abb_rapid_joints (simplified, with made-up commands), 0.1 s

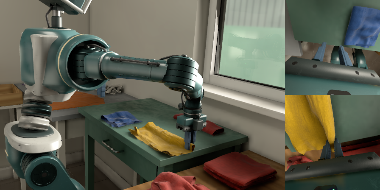R joints 95 65 -116 106 -94 69 -49, 419 -333 839, 0 0 -100, 100 0 0, 11. L joints 101 62 -106 136 90 -82 69, 315 214 932, 0 0 -100, -7 -100 0, 38. Torso joints 379. Base. Camera -340 -1106 1291, 55 80 -24, 83 -56 4
T_ROB_R: MoveAbsJ [95.1,65.3,-116.2,106.3,-94.1,68.5,-48.7], v10, fine, tool0;
T_ROB_R: g_MoveTo 11.0;
T_ROB_L: MoveAbsJ [101.5,61.8,-105.8,135.7,90.0,-82.3,69.0], v10, fine, tool0;
T_ROB_L: g_MoveTo 38.0;
Set_torso [378.6];
Set_base [0.0,0.0,0.0];

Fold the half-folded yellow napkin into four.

T_ROB_R: MoveAbsJ [95.3,66.1,-116.6,103.9,-93.3,68.2,-52.1], v100, fine, tool0;
T_ROB_R: g_MoveTo 10.6;
T_ROB_L: MoveAbsJ [101.3,61.7,-105.9,135.7,89.7,-82.2,69.0], v10, fine, tool0;
Set_torso [379.7];
